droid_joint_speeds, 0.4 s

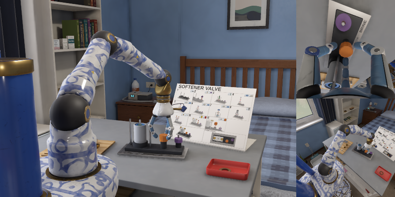R joints -16 51 -36 82 33 57 155, 599 -65 91, 0 0 -100, -100 6 0, 50, tips 0 -33 146, 29 16 146, -28 16 146. Torso joints 564. Base. Camera -643 -573 510, 89 42 -19, 42 -91 -2

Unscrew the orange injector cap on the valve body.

[0.00, 0.02, 0.01, 0.00, 0.01, -0.01, 0.00, 0.73, 0.000, 0.012, 0.000, -0.011, -0.006, 0.000, 0.008, -0.004, 0.000, 0.000, 0.000, 0.000, 0.000]
